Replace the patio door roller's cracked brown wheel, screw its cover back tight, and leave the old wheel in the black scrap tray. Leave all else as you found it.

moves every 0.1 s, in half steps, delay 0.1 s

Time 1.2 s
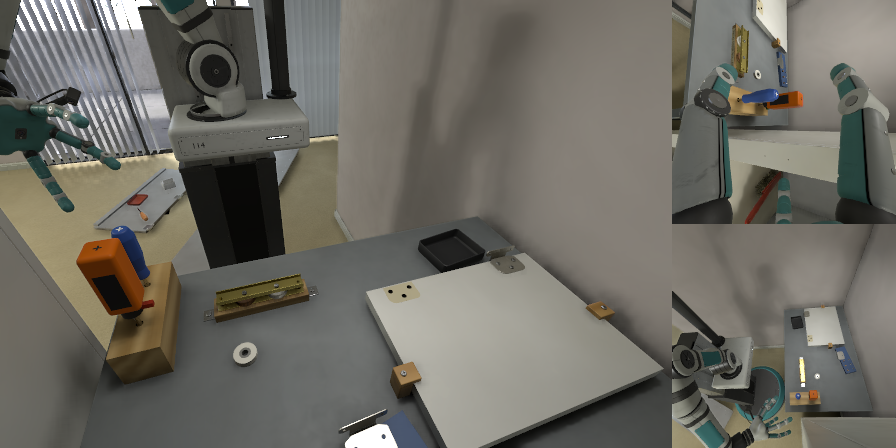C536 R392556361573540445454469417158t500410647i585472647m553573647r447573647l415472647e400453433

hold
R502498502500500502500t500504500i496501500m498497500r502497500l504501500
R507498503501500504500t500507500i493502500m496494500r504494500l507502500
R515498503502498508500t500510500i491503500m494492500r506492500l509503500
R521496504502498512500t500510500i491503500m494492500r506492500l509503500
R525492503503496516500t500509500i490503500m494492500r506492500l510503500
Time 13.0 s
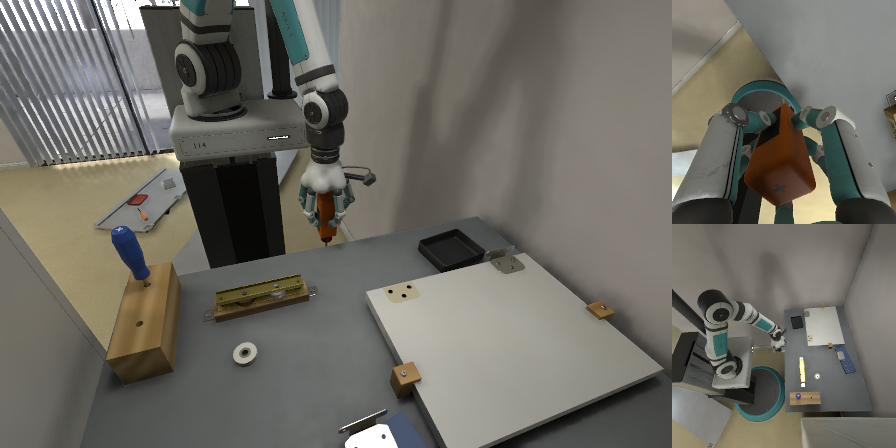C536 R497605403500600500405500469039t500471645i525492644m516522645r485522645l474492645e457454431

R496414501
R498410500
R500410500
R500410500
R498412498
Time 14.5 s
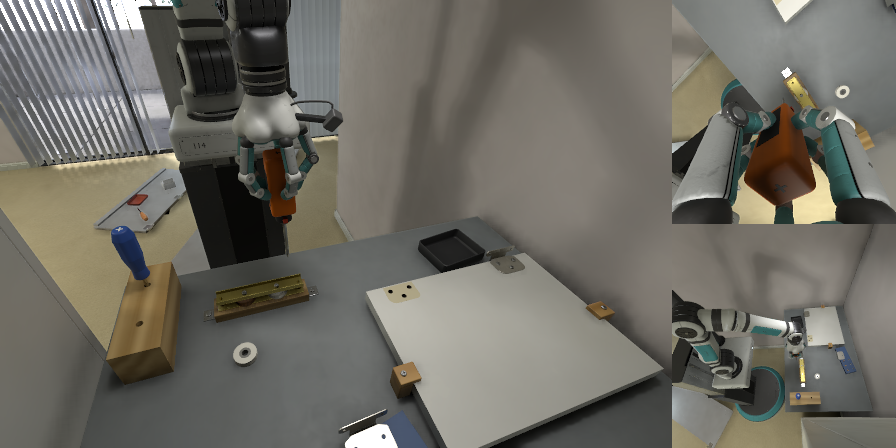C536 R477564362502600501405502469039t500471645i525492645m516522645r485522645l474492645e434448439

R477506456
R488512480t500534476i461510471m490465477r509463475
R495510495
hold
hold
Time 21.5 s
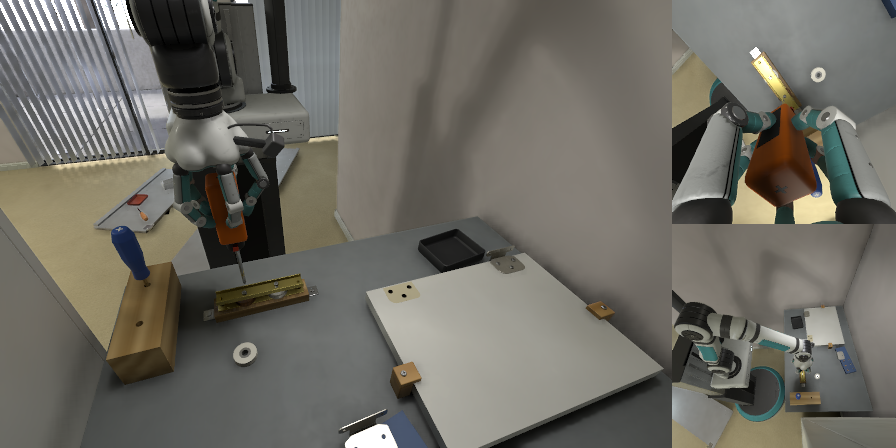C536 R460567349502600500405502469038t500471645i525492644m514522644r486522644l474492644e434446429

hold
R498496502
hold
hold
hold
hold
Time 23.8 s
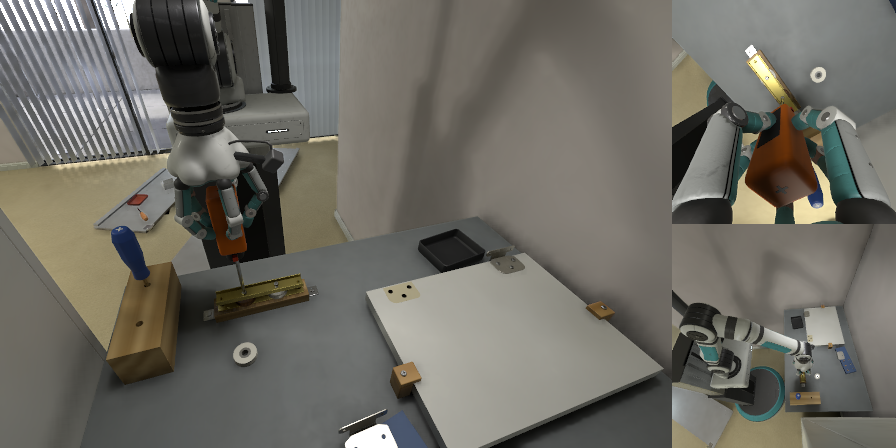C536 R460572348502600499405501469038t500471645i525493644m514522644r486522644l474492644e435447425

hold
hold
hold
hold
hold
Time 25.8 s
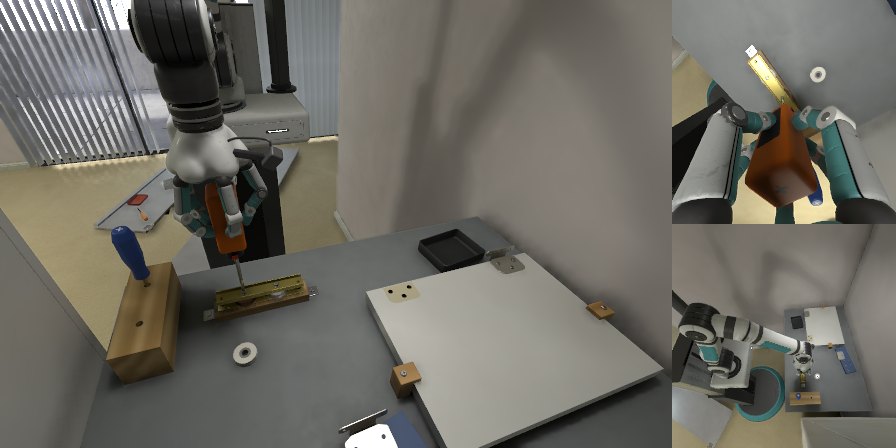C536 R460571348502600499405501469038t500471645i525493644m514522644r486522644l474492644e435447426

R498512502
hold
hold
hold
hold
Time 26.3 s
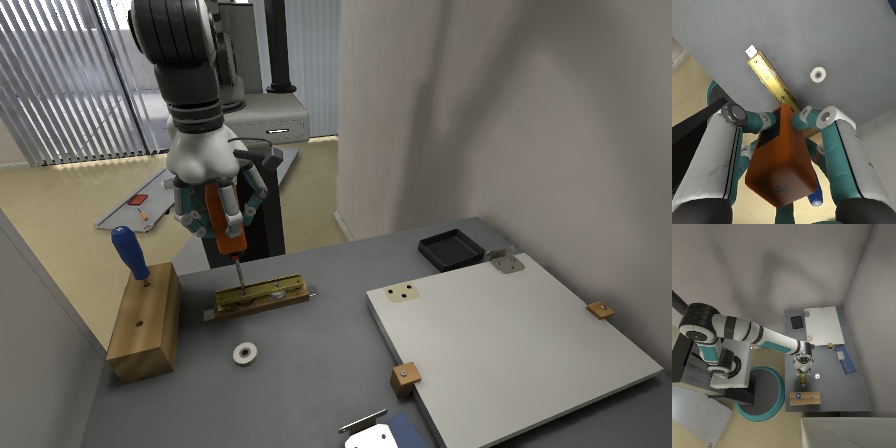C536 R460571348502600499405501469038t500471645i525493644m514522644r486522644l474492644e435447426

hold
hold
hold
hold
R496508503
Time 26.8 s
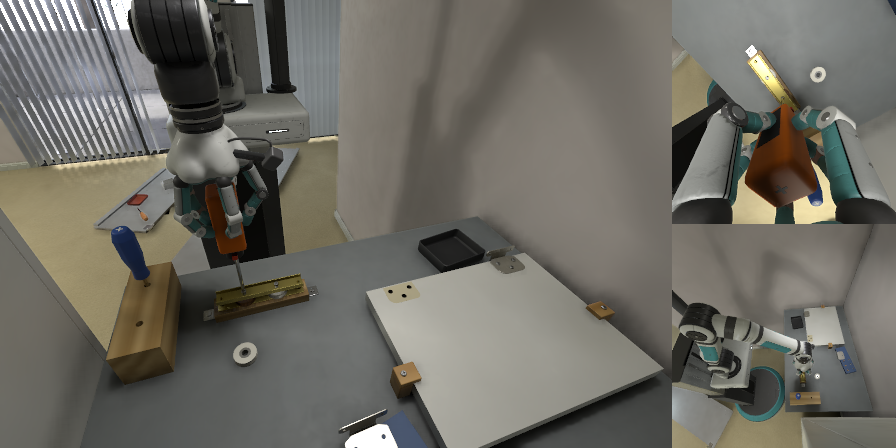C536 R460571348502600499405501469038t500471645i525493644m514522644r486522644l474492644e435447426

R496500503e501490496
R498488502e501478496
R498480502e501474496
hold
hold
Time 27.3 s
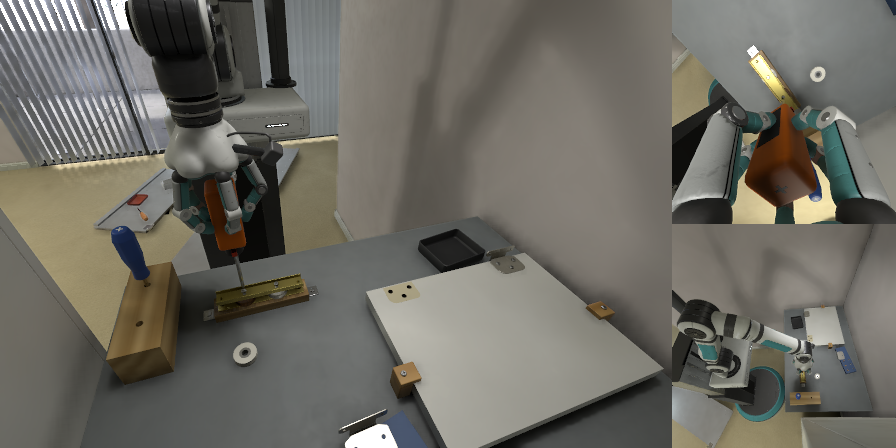C536 R460569348502600500405501469038t500471645i525493644m514522644r486522644l474492644e435444425

hold
R498494500
hold
hold
R496488501
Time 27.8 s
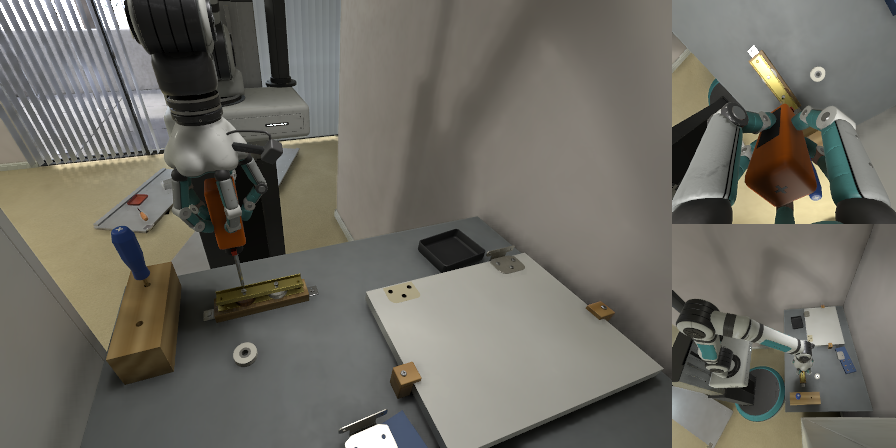C536 R460569348502600500405501469038t500471645i525493644m514522644r486522644l474492644e435443425

R496476501498498500500
R482468491498486500500
R466468480500472500500
R446472466500456500500
R430480455500442500500
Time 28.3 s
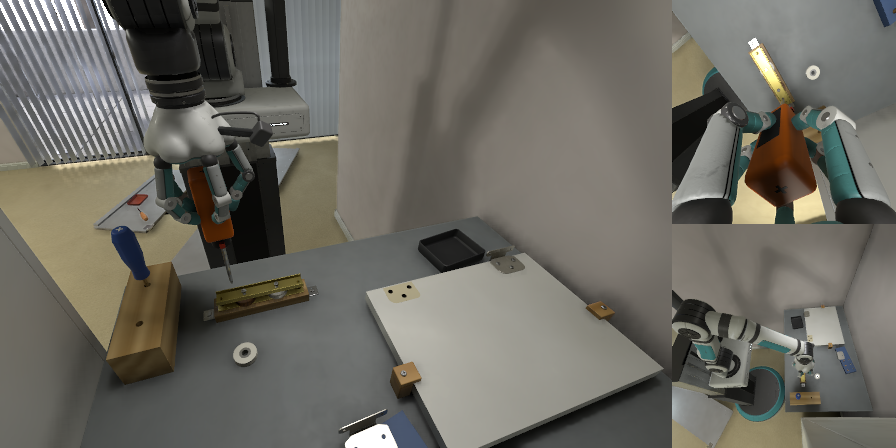C536 R455563345502600499411501455038t500471645i525492644m514522644r486522644l474492644e434442427

R421482450500434500500
R421484448500432500500
R423482450500432500500
R426484453500434500500
R435490460500444502500
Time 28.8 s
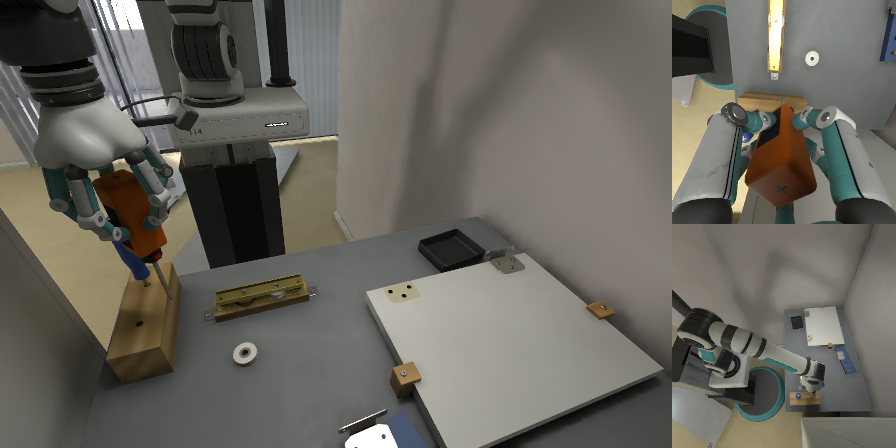C536 R435558331502600501453502412038t500471645i525493644m514522644r486522644l474492644e429445420

R449498469500456502500
R470508481498474500500
R489516494498490500500
R498512502
hold
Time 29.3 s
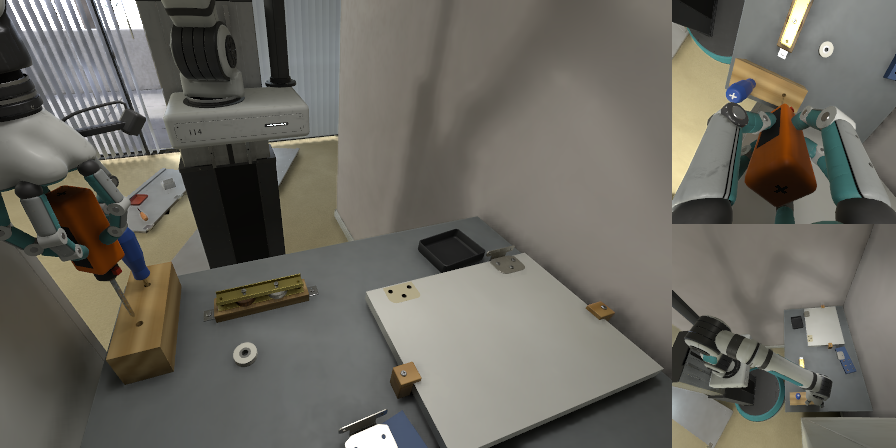C536 R425561325502600501480502402038t500471645i525493644m514522644r486522644l474492644e426448413

hold
hold
R500504500
R504510499
R504514501
R500516502
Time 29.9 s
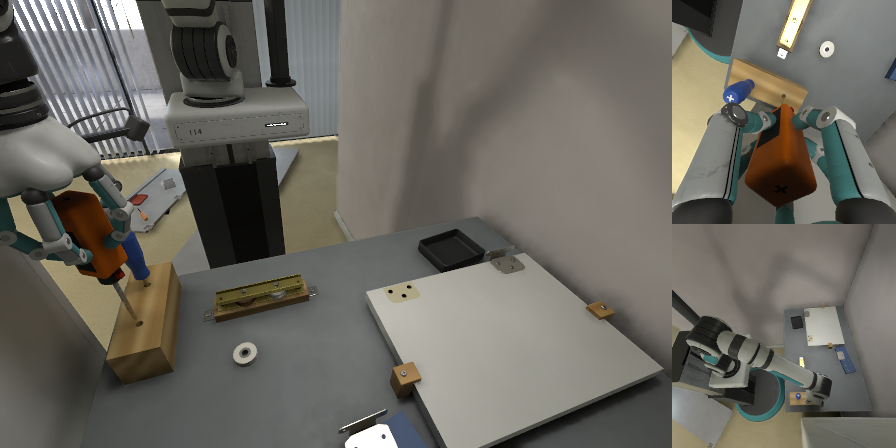C536 R426562325501600501479501402038t500471645i525493644m514522644r486522644l474492644e426448412

R498516502
R498518502
R498528502
R498540502
R498548502
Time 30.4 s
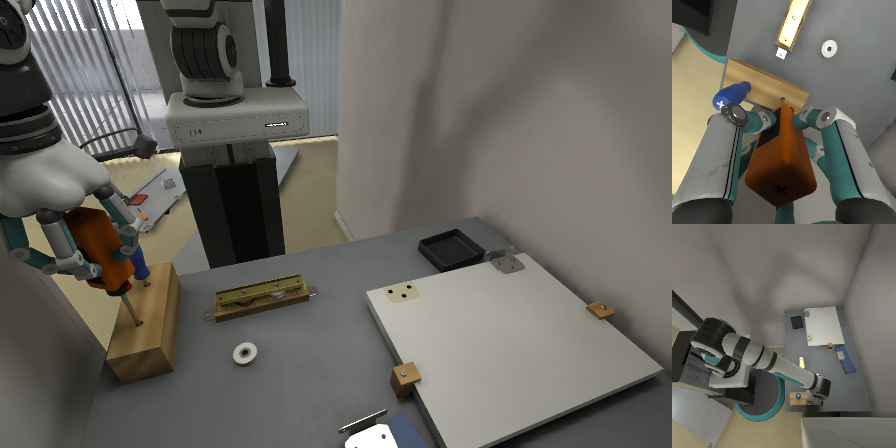C536 R426569325501600501479501402038t500471645i525493644m514522644r486522644l474492644e426450409

R498546502
R498536502
R498522502
hold
R500498502
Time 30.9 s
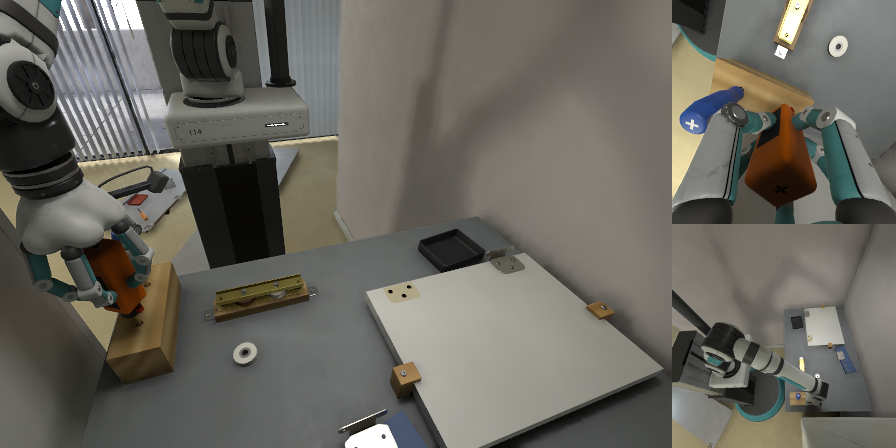C536 R426580325501600501479501402038t500471645i525493644m514522644r486522644l474492644e426453404

hold
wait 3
R498500502t500523488i466510477m480470476r520469476l535510477
Rt500509498i494501499m491485494r509485494l507501499
Rt500478508i541486508m510512506r489511506l460486508
Rt500452505i573476495m529538506r471537506l428476495
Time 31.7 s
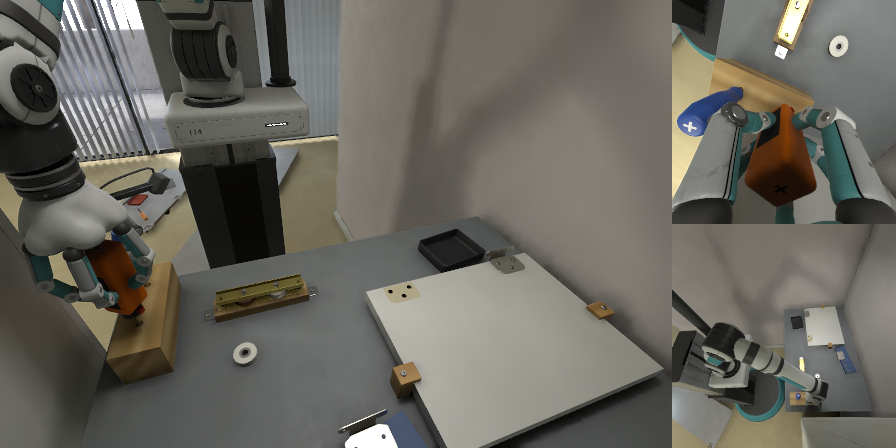C536 R426580325501600501479501402039t500470645i526492645m515522645r486522645l474492645e426453403

Rt500449501i580474483m537549502r463549502l420475483
Rt500465496i548485482r472539497l452485483
Rt500482495m515521494r484522494l481494489
Rt500490496i511497491l490497491
Rt500494498m503504498l495499496
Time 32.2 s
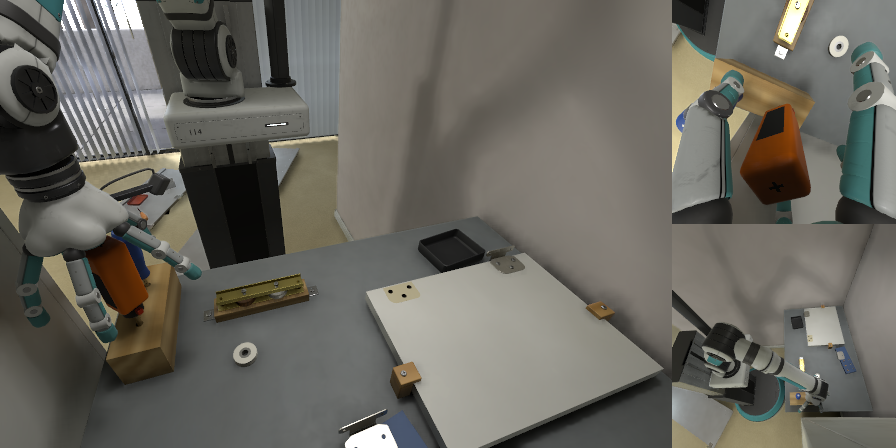C536 R426581325501600501479501402154t500416649i604466636m550569648r450569648l394466636e426453403

Rt500496499
Rt500503500m500499500r501500500l494498494
R498492500t500511500m497496500r503496500
R498484500t500513500m495493500r505494500
R498470502t500511500m494492500r506492500
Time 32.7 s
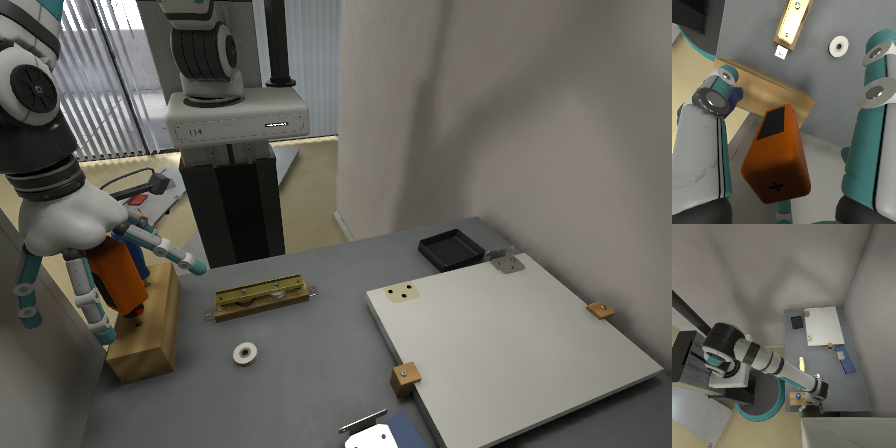C536 R426580325501600501479501402158t500414647i612464629m552571647r448571647l390465632e426453404

R498460502t500507500m494492500r506492500
R500450502t500506500m494492500r506491500
R500442502t500504500m494492500r506491500
R502438502t500505500m494491500r506491500
R507438503500498500500t500505500m493491500r506491500
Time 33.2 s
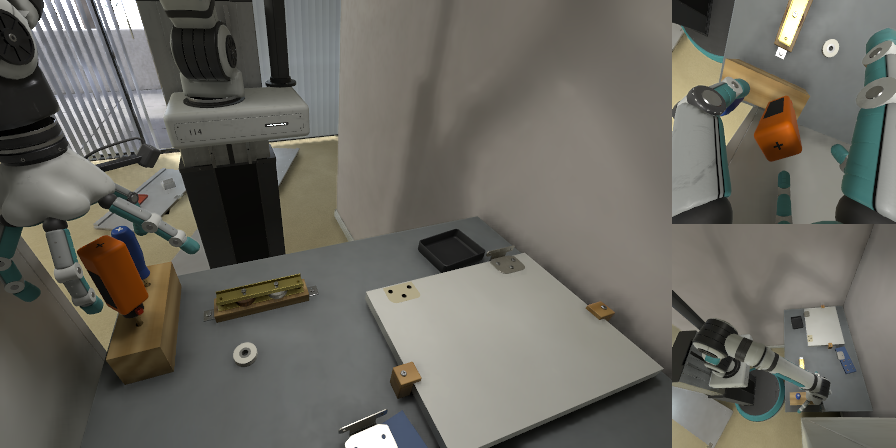C536 R426569325501600501479501402128t500428647i612464629m542558647r458558647l391465633e426450409

R529452504500494500500t500507500m493491500r506491500
R556470505500488500500t500507500m493491500r507491500
R575490508500484500500t500508500m493491500r507491500
R582506513500482500500t500508500m493491500r507491500
R581522521500482500500t500508500m493491500r507491500
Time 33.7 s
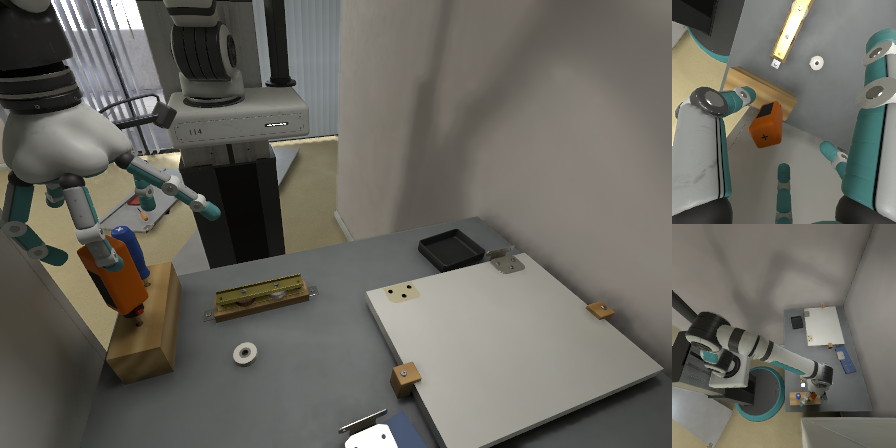C536 R437559326501600501487501401100t500438647i612464629m532545647r467545647l391465633e430447414

R575534528500480500500t500508500m493490500r507490500
R564548536500480498500t500509500m493490500r507490500
R553560543500480498500t500510500m493490500r507490500
R542568547498480498500t500510500m497495500r504495500
R534572548498480500500t500511500m497495500r504495500
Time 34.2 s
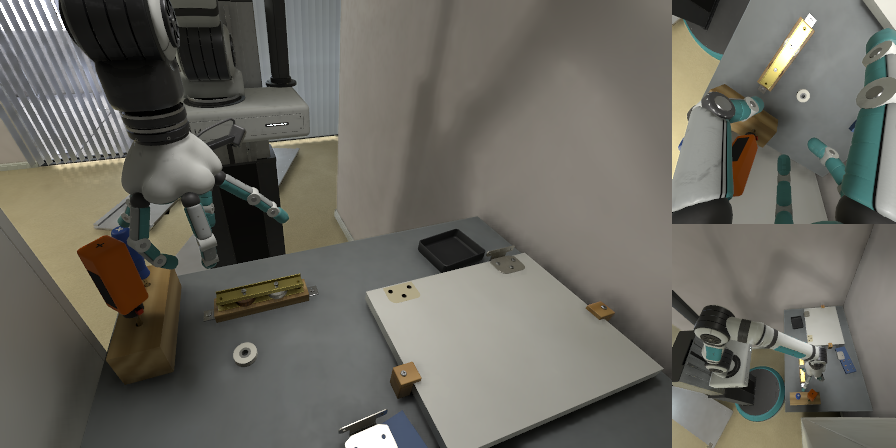C536 R457570333500600501506501400068t500451647i612464629m522531647r477531647l391465633e437448414

R528574548500482500500t500511500
R523572546500484500500t500505499m499499499r501499499
R521566543500484498500t500507497i499500501m495493497r505493497l497499497
R517558537500486498500t500501500i501500500m499499500r500499500l496498496
R512548530500490500500t500503501
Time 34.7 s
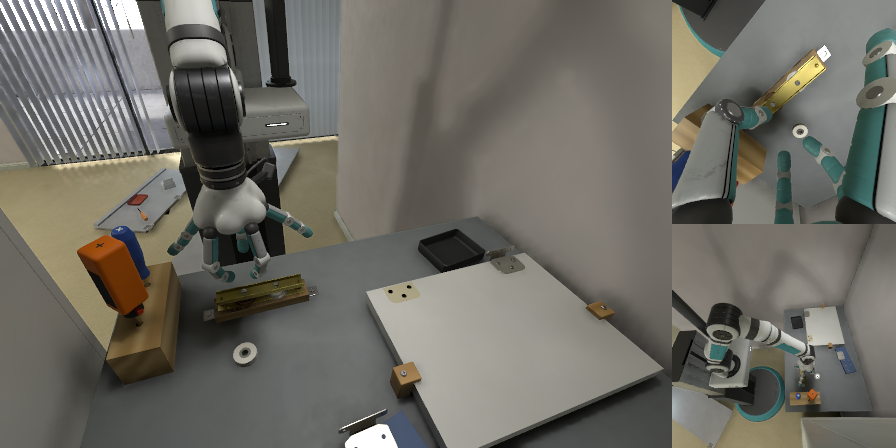C536 R465590346500600500523500403050t500464646i612464629m519526646r481526646l391465633e442451410

R509538523500490500500
R505530515500492500500t500506498i498500502m497496498r503496498l497499497
R501520506t500501500i500499500m500501500r500501500l496499496
R498510502500498498500m501501500
hold
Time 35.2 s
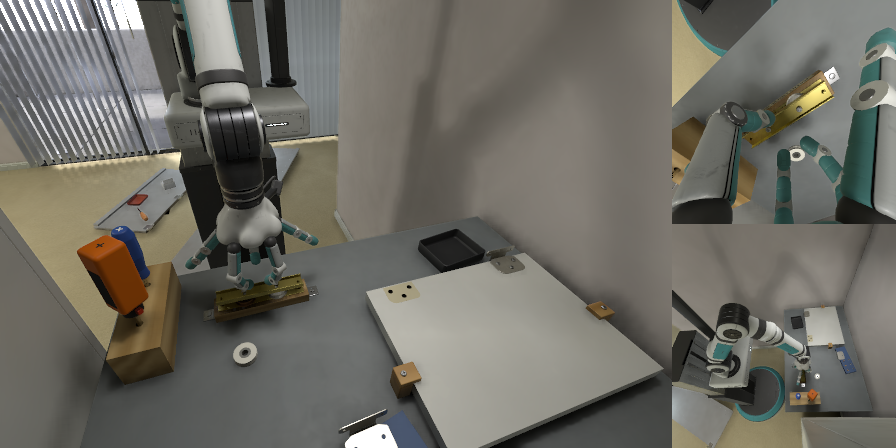C536 R468600351499600500530500405043t500469646i612463630m517523646r483523646l390464632e446454405

hold
hold
hold
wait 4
R498508500
R498518500
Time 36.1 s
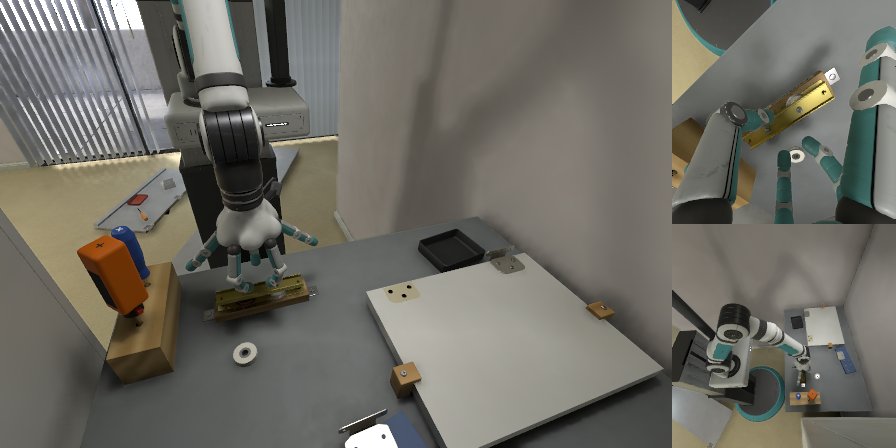C536 R468601351500600500531500405048t500468647i613463629m519525646r481526647l390464632e446454405

R498530500
R496540503500500502500t500502500m499499500r501499500l497499497
R498534502t500505500m497496500r503496500
R498522502t500508500m495494500r505493500
R496510503t500510500m494492500r506491500
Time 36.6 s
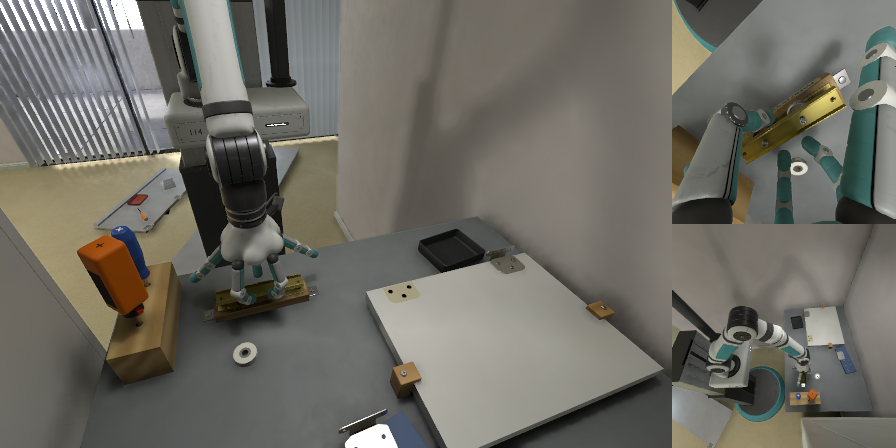C536 R468609351499600500531501405045t500470647i613463629m518524646r482525647l390464631e448459400

Rt500504500m498498500r502498500
Rt500505498i499501501m498496498r502496498l499500499
R498498500t500507496i496502504m496495497r504494497l502501502
Rt500508496i493503506m495493497r505493497l505502504
Rr504494497l506502505
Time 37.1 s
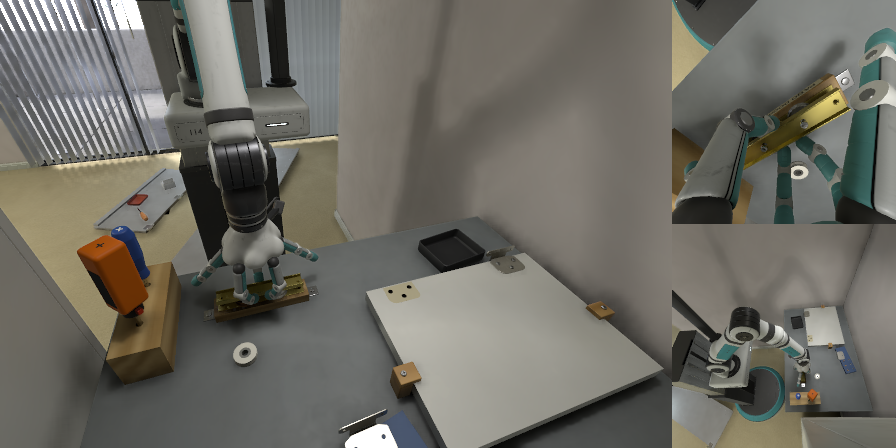C536 R468610351499600500531500405029t500478646i612464630m513519646r487519646l391464632e449460399

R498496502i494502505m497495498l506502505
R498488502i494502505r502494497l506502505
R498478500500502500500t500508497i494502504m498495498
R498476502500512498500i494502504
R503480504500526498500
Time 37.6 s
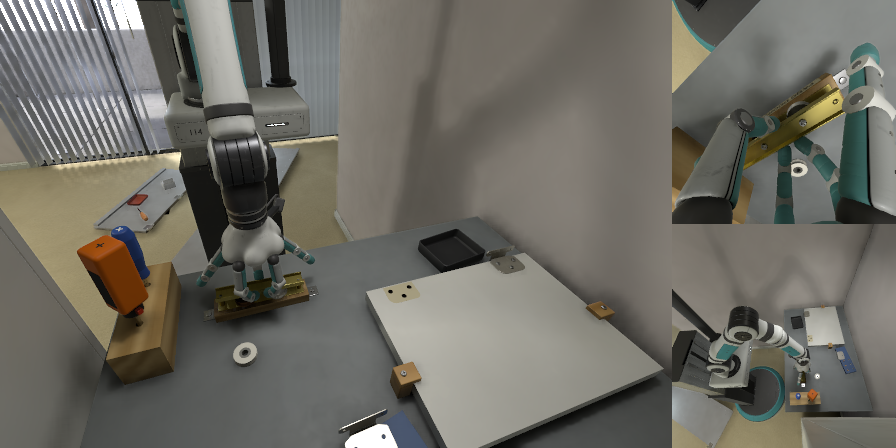C536 R468608351499600500530500405027t500478646i602467638m512518646r488518646l399467639e448459400

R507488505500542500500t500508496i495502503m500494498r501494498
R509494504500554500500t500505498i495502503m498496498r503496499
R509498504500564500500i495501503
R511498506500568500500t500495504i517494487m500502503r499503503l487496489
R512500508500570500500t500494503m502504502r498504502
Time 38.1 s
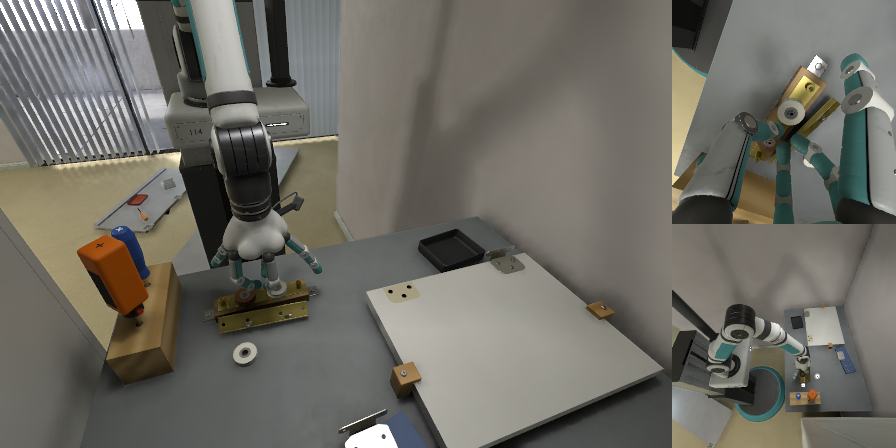C536 R470606351500600500488500401013t500487643i595470643m510512644r491512644l400468640e448457402

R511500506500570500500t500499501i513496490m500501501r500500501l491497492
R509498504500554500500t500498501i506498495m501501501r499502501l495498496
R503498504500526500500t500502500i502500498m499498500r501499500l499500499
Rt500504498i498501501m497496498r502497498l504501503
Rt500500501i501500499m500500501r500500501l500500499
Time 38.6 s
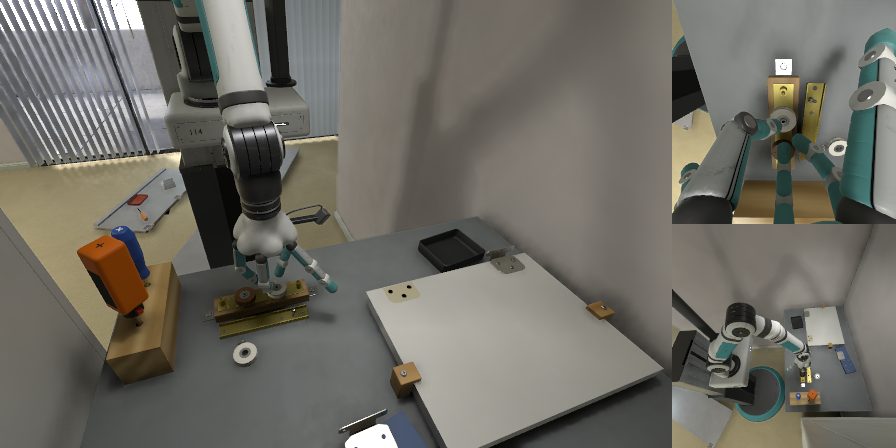C536 R473606353499600500441500419020t500482646i612464630m511515646r490514646l387463629e450457403

Rt500495501m502504501r497503501
R496496501500496500500t500491502m505507502r495507502l496499496
R492492500500490500500t500489501m506509501r494509501
R487486498500482500500t500489500i503499497m507509500r493510500l496499496
R483484497500474500500t500490500m507509500r493509500l496499496
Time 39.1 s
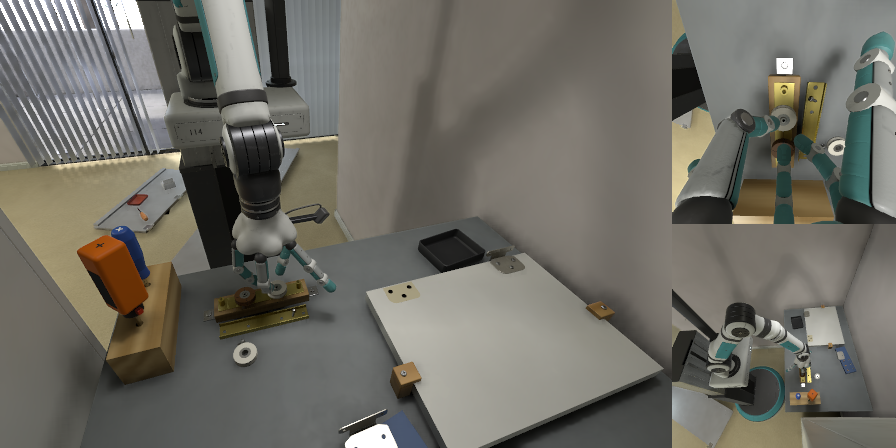C536 R473605352499600500444500417030t500476647i611464631m513519647r487519647l393465634e450457403

R479484496500466498500i503499497
R474484493500460498500
R472490493500454500500
R472498493500450500500
R472508493500450500500
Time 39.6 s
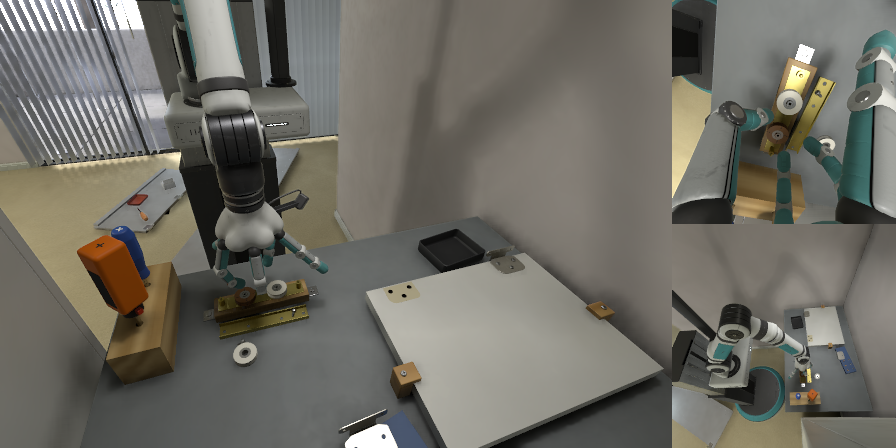C536 R467602351500600500475500403052t500466647i612464631m520527647r480527647l393466634e446455404

R472516493500454500500
R476522494500462500500
R483526495500470500500
R489530498500480500500
R492532502500488500500t500502500i501499499m498498500r502498500l494498495
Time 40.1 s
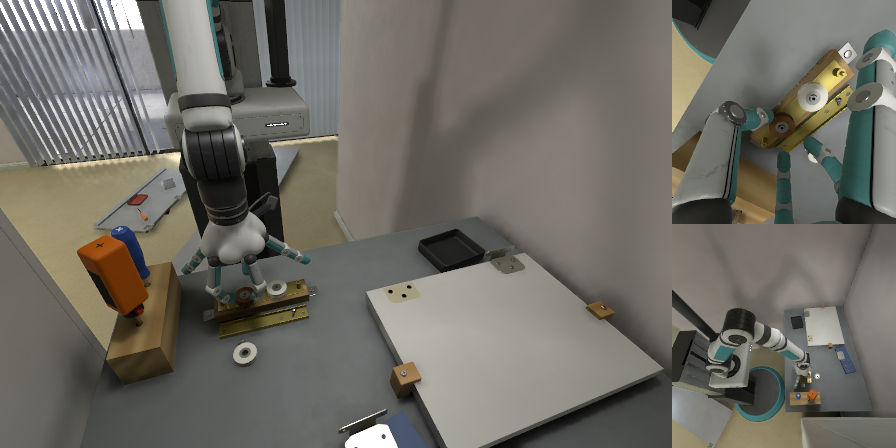C536 R461607349500600500514500401052t500466647i612464630m520528647r480528647l393466634e444458400

R496526501t500506500m496495500r504495500
R498516500t500509500m494492500r506493500l495498495
R498508502t500505500m497495500r503495500
Rt500505500m497495500r503495500
Rt500503499m498497499r502497499
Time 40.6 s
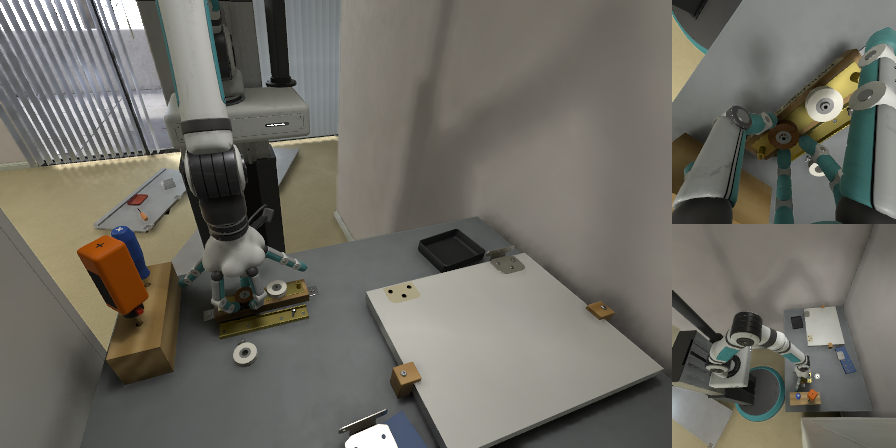C536 R461613349500600500519501402037t500474647i612463630m516522647r484522647l390464632e445461396

Rt500509496i498501502m495493496r505493496l499500499
Rt500514492i495502505m492489493r508489493l502501502
Rt500514492i493503506m492489493l505501504
R498494500t500515493i493502506r508489494l505501504
R498486500t500514493i494502505m492489494l505501504
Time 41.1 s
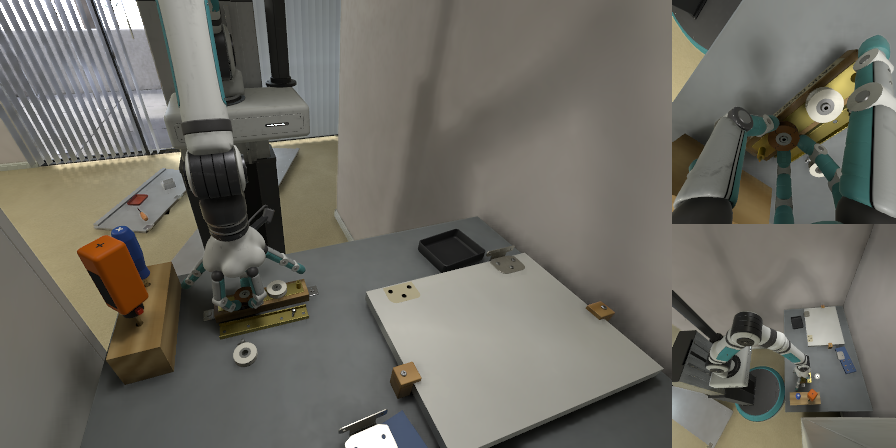C536 R461613349500600500519500402032t500477645i607465634m514519646r486520646l394466636e445461396

R498476500i494502505l504502503
R498462502l503501503
R507456507
R531466514500506500500l502501501
R558482523500512500500
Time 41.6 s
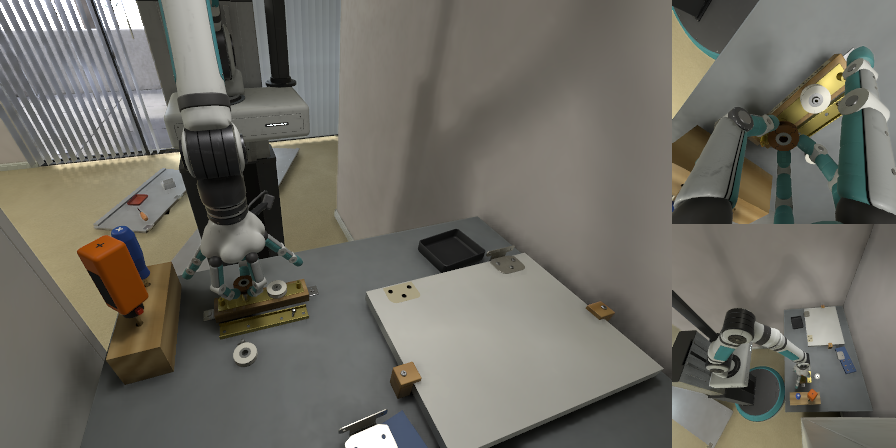C536 R462605350500600500518500402032t500476646i601467640m514519646r486520646l400467640e444457401

R583492531500516500500
R601498539500518498500
R613498545500520498500
R615498547500522498500
R617498546500522500500
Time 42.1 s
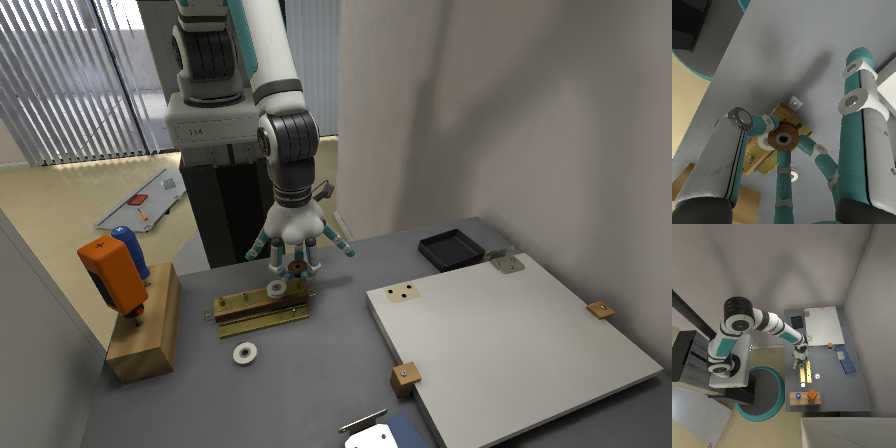C536 R489603359500600500502500400032t500476646i600468640m514519646r486520646l405470644e455456407

R617498546500522500500
R617498546502522498500
R617498546502522498500
R617500546500522498500
R617500546500522498500
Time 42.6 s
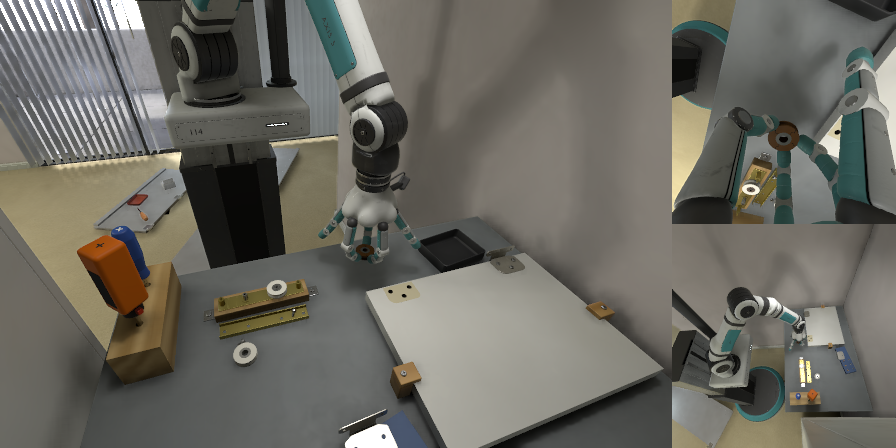C536 R521604371499600500481500402032t500476646i600468640m514519646r486520646l406470644e471461413

R615500547500522498500
R615502545500522498500
R612502543502522498500
R606502542502520498500
R588502536500518498500
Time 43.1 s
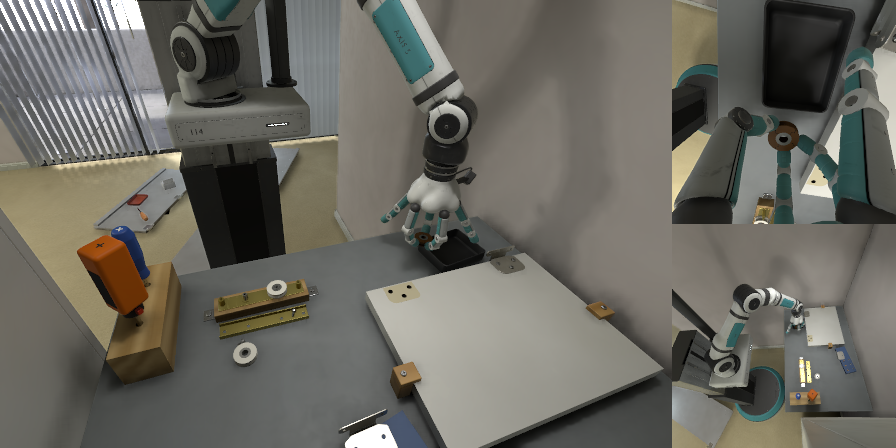C536 R553605383499600500461500408032t500476646i600468640m514519646r486520646l406470644e487471419

R569502527500514498500
R544500518500508498500
R525500511500504498500
R509498506
hold
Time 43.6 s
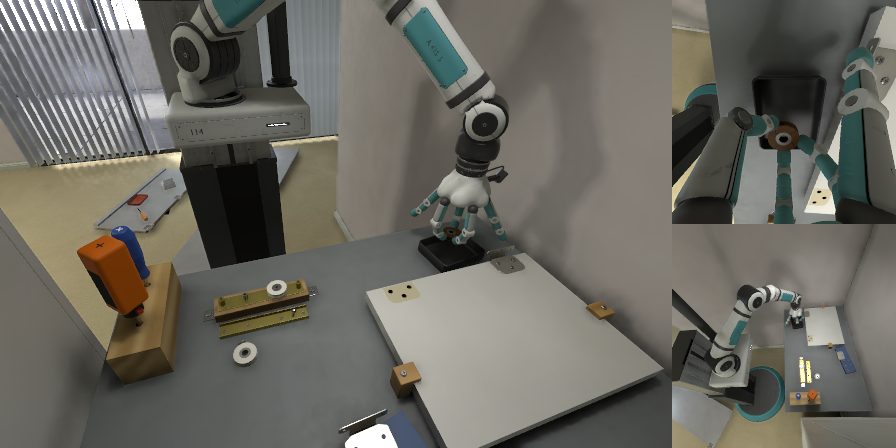C536 R568606389500600500452500412032t500476646i600468640m514519646r486520646l406470644e495479422

hold
R498500500m491490494
R501504504500502500500
R505510507500504500500
R510522510500506498500
R512532510500506498500
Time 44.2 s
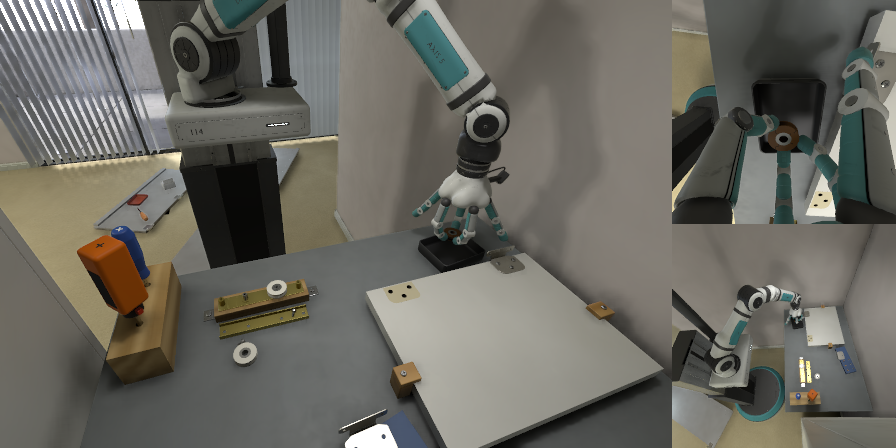C536 R569607390500600500451500413032t500476646i600468640m514520646r486520646l406470644e496480422

R507538507
R499538504
R496528503
R498518500
R498508500
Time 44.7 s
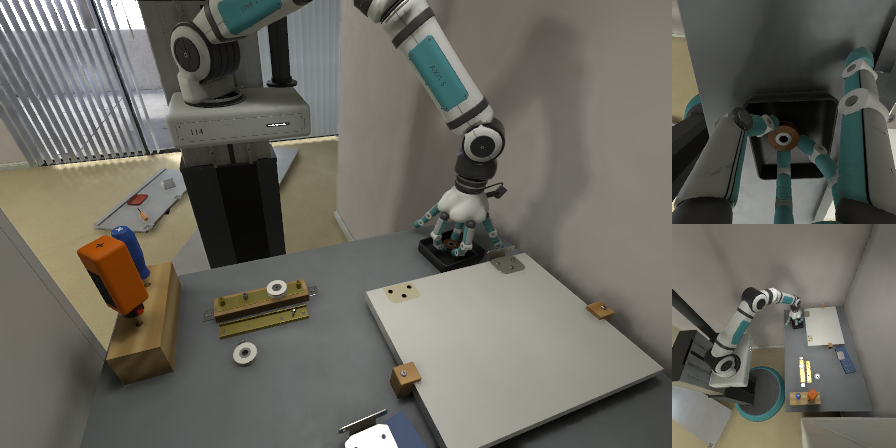C536 R571617391500600500449500414032t500476646i600468640m514520646r486520646l406470644e499487421

hold
hold
Rt500511495m494492496r507492496l496498497
Rt500504499m498497499r502497499l499499499
Rt500499500m500501500r499500500l499500500
Rr499501500
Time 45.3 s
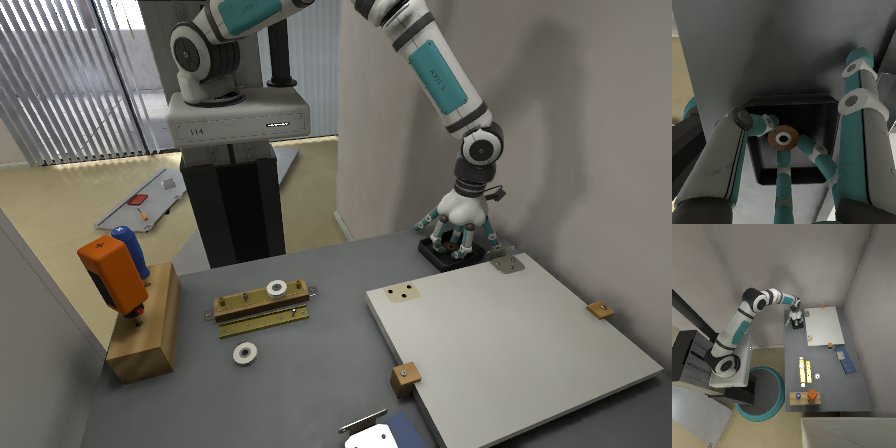C536 R571618391500600500449500414033t500476646i600468640m514520646r485520646l407470644e500487421

Rm500501500l498500499
Rt500500499r500501500
Rt500497500i502499498m502503500r498503500l496499498
Rt500496500m503504500r498504500l497499498
Rm503504500r497504500
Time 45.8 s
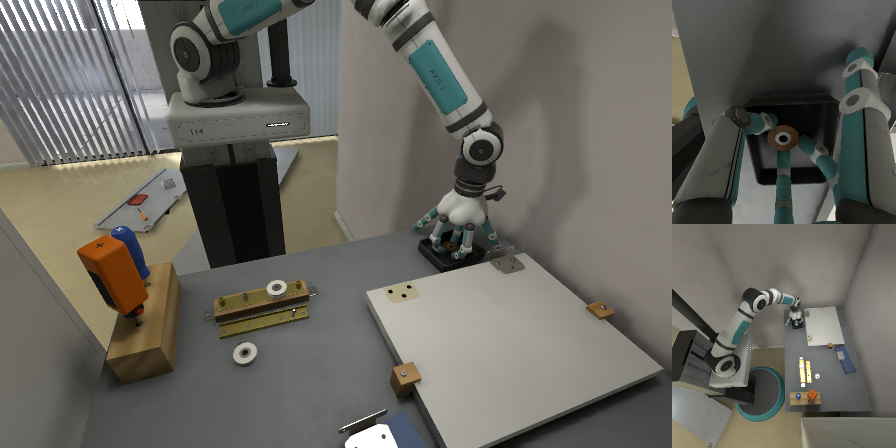C536 R571618391500600500449500414038t500473646i601467639m515522646r484522646l404469643e500487421

Rt500499500r498503500
Ri500500501m502502500
R498488500
R498476500i500500501m500501500r500499500
R498456502i504499497m499499500r501499500l493497495
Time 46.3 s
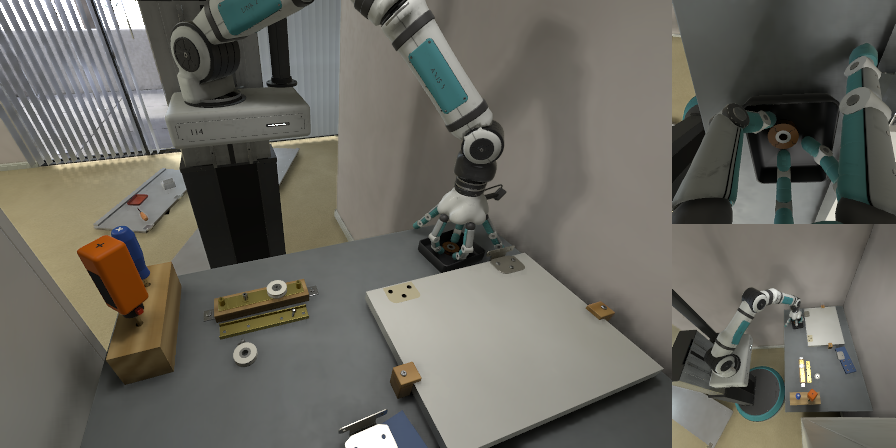C536 R571617391500600500449500414045t500471646i602467638m518525646r482525646l404469643e500487421

R494442499t500498500m500501500r500501500l488496491
R475446487500498500500i507498494m501500500l491497493
R450464471500496502500t500498500i505498495l490496491
R423480452500494500500l492497493
R405492439500494500500i507498493
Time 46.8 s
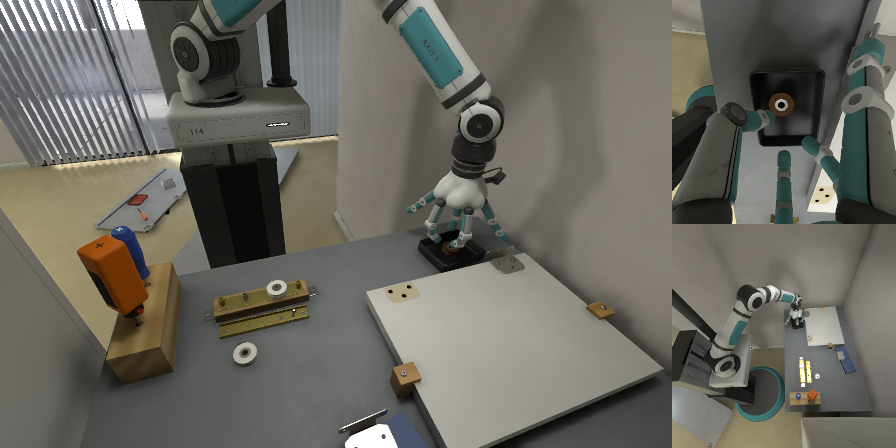C536 R564605386500600500451500413047t500469646i606465635m519525646r482526646l395466636e494478421

R396498435500494500500l493498494
R394498435500492500500
R394498435500492500500i507498494
R393498433500492502500i504499496
R393498433500492502500i504499496
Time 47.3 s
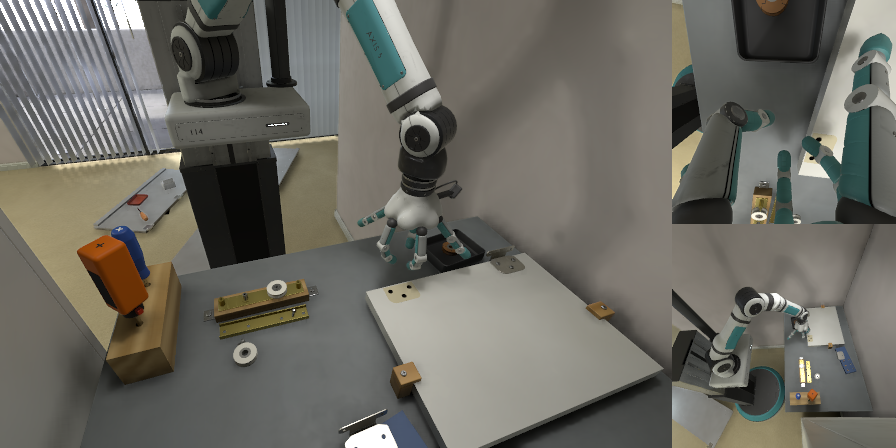C536 R536605368501600500457501410047t500469646i610464632m519525646r482526646l387463629e481469412

R393498433498492500500i503499497
R393498433498492500500i502499498
R391500434500492502500
R393500433500492502500i503499497
R395500433498492500500
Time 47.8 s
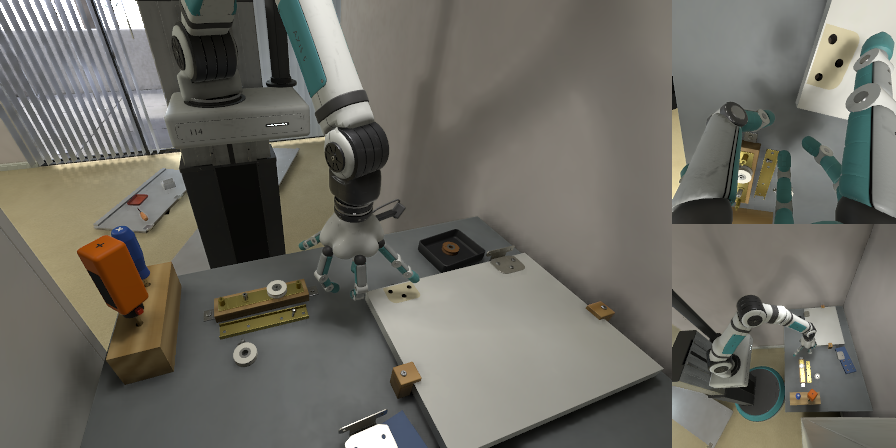C536 R507605350501600501464501407047t500469646i610464632m519525646r482526646l387463629e467465403

R394502435498492500500
R394504435498492500500i503499497
R398506436500492502500
R403506440500494502500
R419506449498494500500
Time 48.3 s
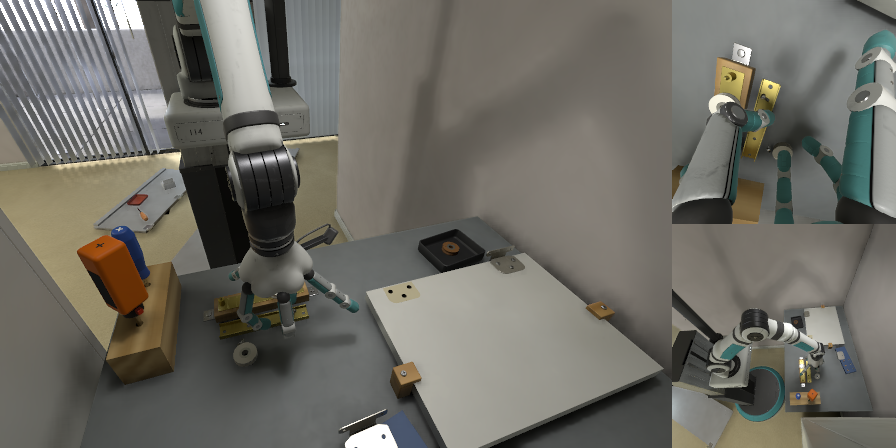C536 R479607332501600501471501404047t500469646i611464631m519525646r482526646l387463629e453466394

R435506462498496500500
R456502474
R473502485500498502500
R487500494
hold
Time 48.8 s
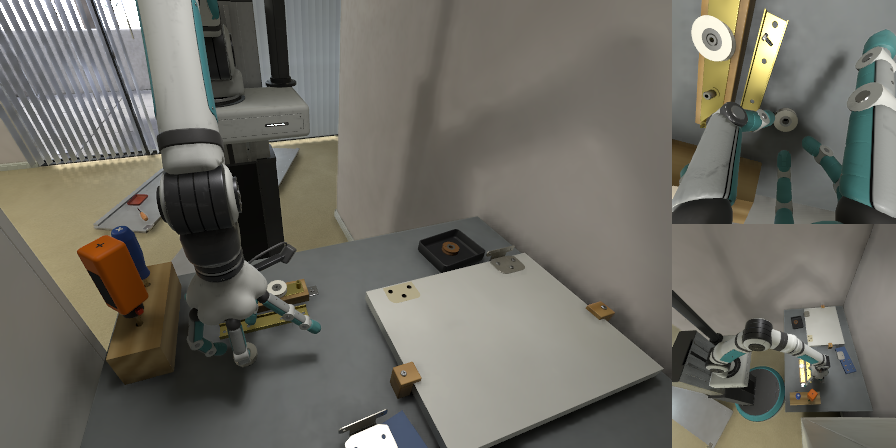C536 R465608323500600501474501403047t500469646i612464630m519525646r482526646l387463629e446469388

hold
hold
hold
R500508500
R500520500
R500534500
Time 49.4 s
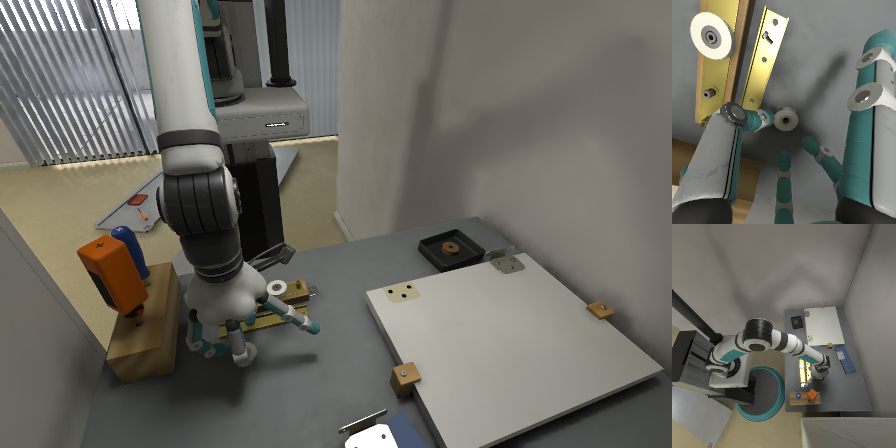C536 R465609323500600500474500403047t500469646i612464630m519525646r482526646l387463629e446470388

R500544500498500498500t500501500i501499499m499499500r500499500
R500538500t500504500m497497500r502497500
R498524500
R498510500t500504500i501500499m497497500r502497500
Rt500504500m498496500r502497500
